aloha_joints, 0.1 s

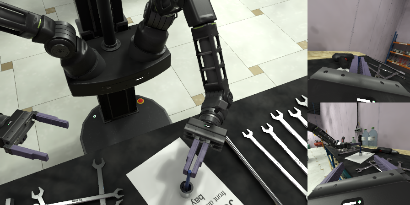R joints 105 25 67 116 53 67 39, 478 -297 114, 59 80 -7, 80 -57 17, 110. L joints -22 41 -28 99 126 63 32, 714 7 132, 69 -72 5, -72 -69 0, 9. Torso joints 541. Camera 959 -182 796, -57 22 -79, 38 93 -2
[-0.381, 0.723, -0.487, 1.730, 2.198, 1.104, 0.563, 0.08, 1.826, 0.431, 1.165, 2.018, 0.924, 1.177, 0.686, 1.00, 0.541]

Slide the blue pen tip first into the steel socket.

[-0.380, 0.724, -0.487, 1.726, 2.195, 1.102, 0.567, 0.31, 1.825, 0.432, 1.164, 2.018, 0.924, 1.177, 0.686, 1.00, 0.541]
